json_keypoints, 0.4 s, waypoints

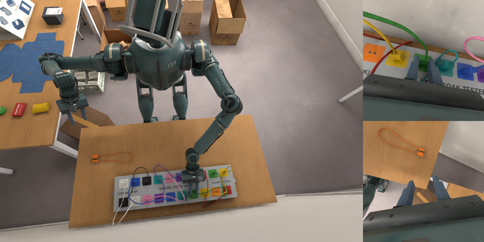R 317 -400 261, 36 -14 -92, 50 -80 32, 43. L 686 125 70, 76 1 -65, 1 -100 -1, 21. Base. Camera 711 19 1045, -40 8 -91, 10 99 4
{"right": {"points": [273.4, -383.5, 371.4, 301.0, -374.7, 250.9, 332.6, -424.9, 270.6]}, "left": {"points": [594.8, 124.4, 148.6, 685.8, 105.0, 70.2, 685.5, 145.8, 70.4]}, "base": [0.0, 0.0, 0.000]}

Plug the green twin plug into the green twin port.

{"right": {"points": [274.3, -383.6, 371.3, 301.7, -374.8, 250.7, 333.3, -425.1, 270.4]}, "left": {"points": [595.4, 124.5, 125.8, 685.8, 114.8, 46.7, 685.6, 136.2, 46.8]}}
